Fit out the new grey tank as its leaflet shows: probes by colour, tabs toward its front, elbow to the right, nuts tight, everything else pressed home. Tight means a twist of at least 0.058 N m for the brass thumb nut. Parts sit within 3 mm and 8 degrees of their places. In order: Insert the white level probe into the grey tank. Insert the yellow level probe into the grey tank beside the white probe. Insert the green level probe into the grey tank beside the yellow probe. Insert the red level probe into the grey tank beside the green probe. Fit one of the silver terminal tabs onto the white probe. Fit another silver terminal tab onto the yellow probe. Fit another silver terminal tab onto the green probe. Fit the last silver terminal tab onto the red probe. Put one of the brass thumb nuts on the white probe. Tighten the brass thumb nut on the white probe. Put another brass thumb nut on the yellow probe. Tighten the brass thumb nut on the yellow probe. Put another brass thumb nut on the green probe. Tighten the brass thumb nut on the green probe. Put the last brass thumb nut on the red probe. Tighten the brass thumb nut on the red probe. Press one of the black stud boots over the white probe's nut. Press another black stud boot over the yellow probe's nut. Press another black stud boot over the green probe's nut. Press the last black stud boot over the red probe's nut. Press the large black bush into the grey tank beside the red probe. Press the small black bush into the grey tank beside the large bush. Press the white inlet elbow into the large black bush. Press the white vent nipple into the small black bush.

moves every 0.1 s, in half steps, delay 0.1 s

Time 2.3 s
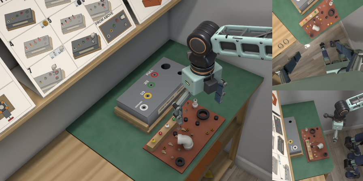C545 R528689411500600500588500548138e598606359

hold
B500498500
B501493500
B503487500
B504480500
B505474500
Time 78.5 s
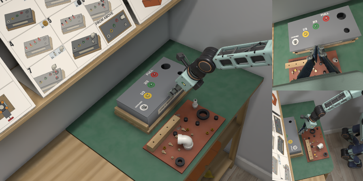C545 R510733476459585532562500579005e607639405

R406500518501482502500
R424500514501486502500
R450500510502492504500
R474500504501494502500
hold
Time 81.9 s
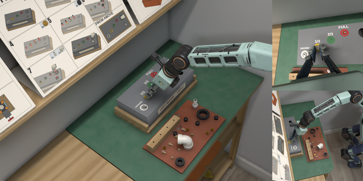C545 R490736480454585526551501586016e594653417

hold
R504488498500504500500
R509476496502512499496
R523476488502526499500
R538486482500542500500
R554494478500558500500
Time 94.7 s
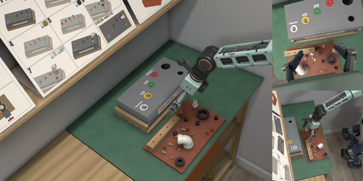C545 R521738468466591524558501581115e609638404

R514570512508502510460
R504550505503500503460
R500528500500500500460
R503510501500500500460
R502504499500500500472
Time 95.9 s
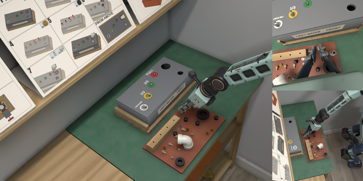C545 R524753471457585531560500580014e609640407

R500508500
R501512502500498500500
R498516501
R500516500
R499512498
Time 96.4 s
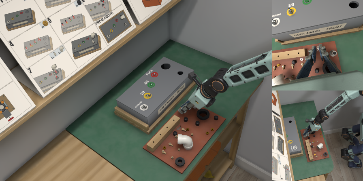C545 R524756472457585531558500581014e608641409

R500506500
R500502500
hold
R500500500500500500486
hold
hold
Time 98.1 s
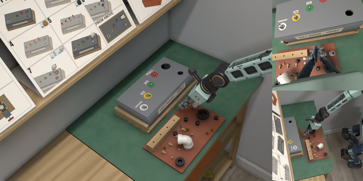C545 R523747472457585531558500581005e611638406

R448440541500494500500
R427466559500492500500
R413490571500492500500
R411498572501492502500
R422502563502494504500
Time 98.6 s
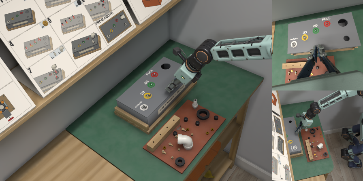C545 R509733484457586527554501584005e605645414

R435502553503494503500
R457500533
R477498518
R492498506501500502500
hold
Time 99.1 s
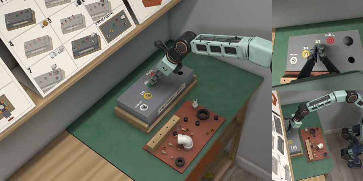C545 R494733496455585526551500586005e594659424

hold
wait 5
R500502500
R500504500
R500504500
R500504500
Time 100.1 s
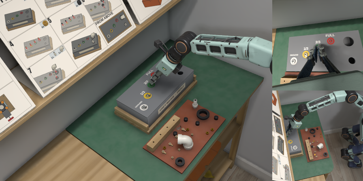C545 R494733496454585526551501586005e594659424

R500506500
R500506500
hold
hold
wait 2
R501504502
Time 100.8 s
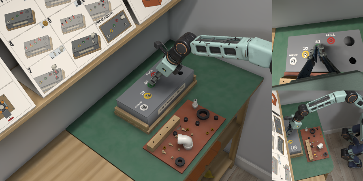C545 R494734496454585526551501586005e594659424

R501508502
R500510500
R500508500
R500506500
R500502500500500500510
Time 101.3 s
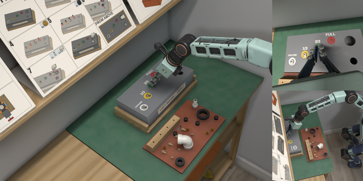C545 R494736496454585526551501586005e594660424

hold
hold
R500500500
hold
hold
R504488494
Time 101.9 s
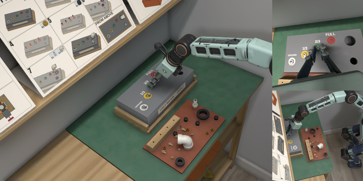C545 R494736496454585526551501586016e594660424

R512476482500502500496
R527476456500506500500
R540484429500508500500
R553492409500510500500
R564498398500512500500
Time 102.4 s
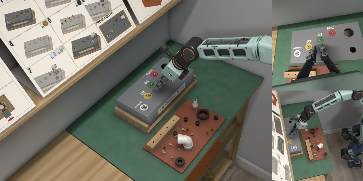C545 R500732485455585529554501584012e599650417

R566506393499512498500
R564516393499512498500
R560542404499512498500
R549566421497510497500
R532582446497506497500
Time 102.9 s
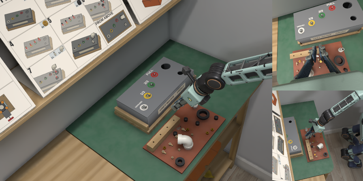C545 R517738457458584534564500577012e610634394

R516578472
R508560488
R501532497
R500514500
hold
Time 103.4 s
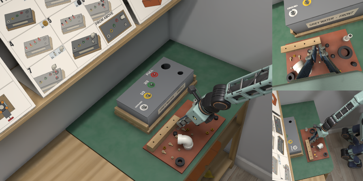C545 R520753452460585534565500576012e605636392

hold
hold
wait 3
R500504500500502500500
R500508500
R499510498
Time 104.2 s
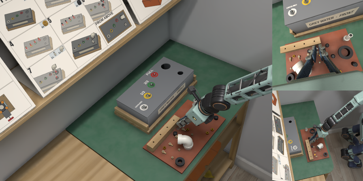C545 R520754452460585534565500576012e604636392

R500508500
R500506500
hold
R498502501
R498502501
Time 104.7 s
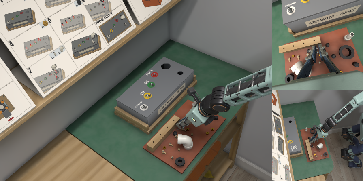C545 R520756452460585534566500575012e602637392

R498506501
R498508501
R499508503
R499506503
R500504500
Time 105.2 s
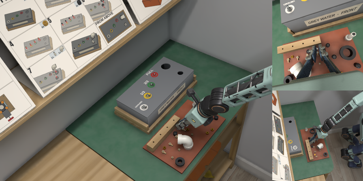C545 R520757452460585534566500575012e601637393

hold
R500502500
hold
R500500500500500500488
hold
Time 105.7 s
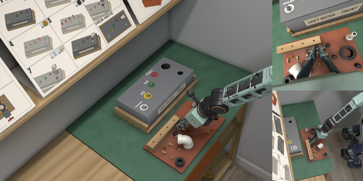C545 R520758452460585534566500575012e601638393

hold
hold
hold
hold
hold
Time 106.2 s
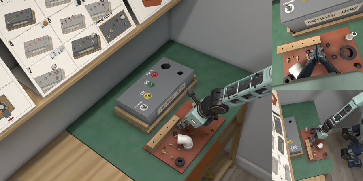C545 R520758452460585534566500576000e601638393

hold
R502488499500504500500
R504476498500510500500
R508472494500524500500e498490460
R516478491502538499500e484494442
R521486489502552499500e470502428
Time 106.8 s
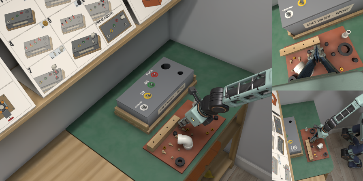C545 R521753451465585539575501566000e601636388

R524494486500562500500
R524498486502568499500
R526500485501568497500
R526500485501568497500
R527502487500568500500
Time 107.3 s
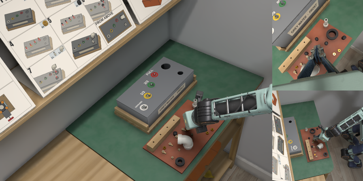C545 R528752447493585552599500514000e592639371

R526502485500566500500
R526502485500564500500
R521500487500556500500
R516502491499544498500
R511508495499528498500
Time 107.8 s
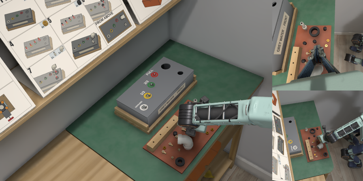C545 R534752443522585548590500457000e582647366

R507516497500514500500
R504522498
R500522500
R500516500500500500500
R500510500
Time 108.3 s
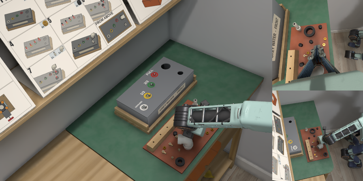C545 R536757442527585545586500449000e577650366

R500508500
hold
R500502500
hold
hold
R500500500500500500510
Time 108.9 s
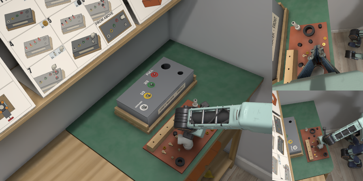C545 R536758442527585545586500449000e576651366

R500500500500500500509
hold
hold
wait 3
R501486502500496500500
R501472502500488500500
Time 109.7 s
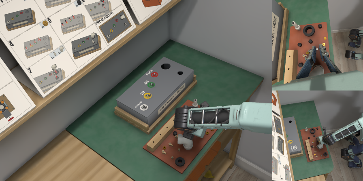C545 R536758442527585545586500449015e576651366

R500470500500472500500
R500476500500454500500
R501486502500440500500
R502494504500432500500
R501500502500430500500
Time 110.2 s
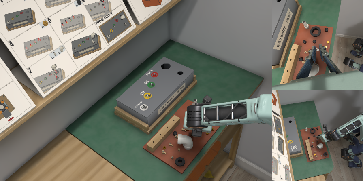C545 R536751443511585552598500479015e588642366

R502500499500428500500
R503500501500428500500
R501500502500432500500
R501500502500442500500
R503500501499452498500
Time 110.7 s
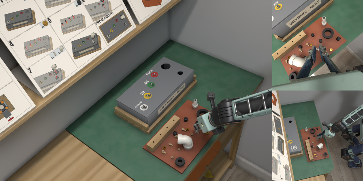C545 R536751444476584548589500545015e605633372

R503500501497456499500
R502500504498462501500
R502500504500468500500e531496537
R500500500500472500500
R500500500500472500500
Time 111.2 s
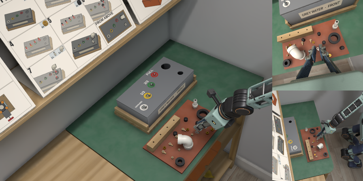C545 R537752445460585535566500575015e615630384

R502500504500478500500
R501502502500484500500
R499506498
R500512500
R499512498
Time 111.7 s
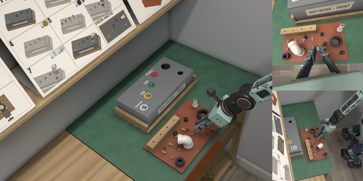C545 R537752445455585528552500586015e621630392

hold
hold
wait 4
R500502500
R498504501
R498510501
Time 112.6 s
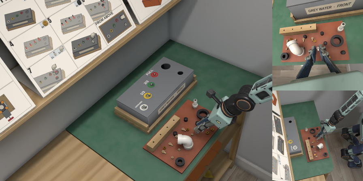C545 R537753444455585527552500586015e620631392

R500514500
R501516497
R499514498
R500510500
R500508500
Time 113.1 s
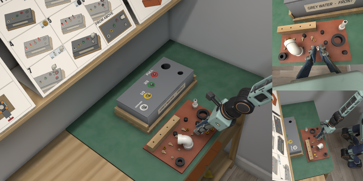C545 R536757444455585527552500586015e617632394

hold
hold
hold
R500500500500500500485
hold
hold
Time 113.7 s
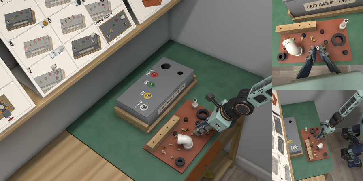C545 R536758444455585527552500586015e617632394

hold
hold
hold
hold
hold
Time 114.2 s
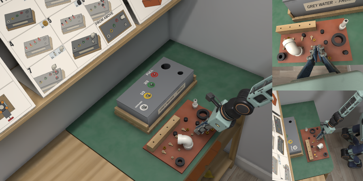C545 R536758444455585527552500586005e617632394

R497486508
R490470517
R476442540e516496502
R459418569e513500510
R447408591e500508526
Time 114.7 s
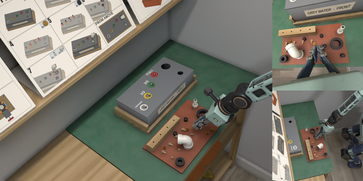C545 R534751449455585528552500586006e619631394

R442416604e483518544
R439446610501498502500e469530561
R438474610
R435492609
R437498609
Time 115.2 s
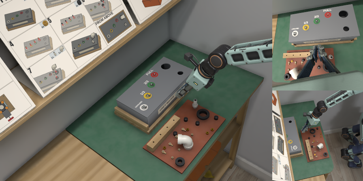C545 R519733476455585526551501586006e613638408

R439500608
R439502608
R443502597
R451502579
R467498555
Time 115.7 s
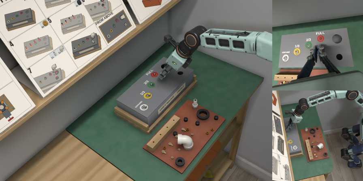C545 R503733505455586525551501586005e598659428

R484500528
R493498509
hold
hold
hold
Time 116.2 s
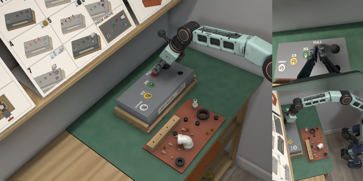C545 R499733512454585527551501586005e593668432

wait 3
R500500500500498500500
hold
R500502500
R500504500
R500506500
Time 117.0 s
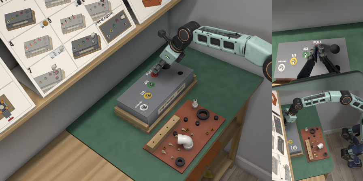C545 R499733512454585526550501586005e593668432

R500506500
R500506500
hold
hold
hold
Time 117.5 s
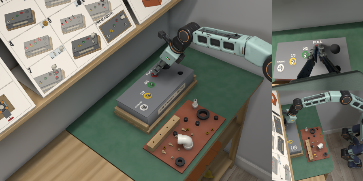C545 R499734512454585526550501586005e593669432

hold
R500504500
R500508500
R500510500
R500508500
hold
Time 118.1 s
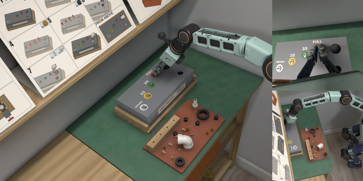C545 R499736512454585526550501586005e593669433

R500500500500500500510
R500500500
hold
hold
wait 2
R505488496
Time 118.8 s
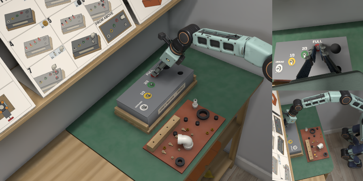C545 R499736512454585526550501586016e593669433

R514476488
R532460474
R549456460
R558468452
R554490454
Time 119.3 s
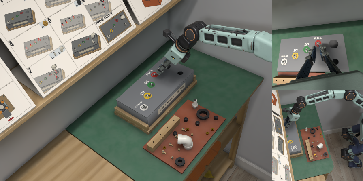C545 R505729507453584527550500586016e600658428

R539500469
R521500483497500499500
hold
R501502497
R500500500
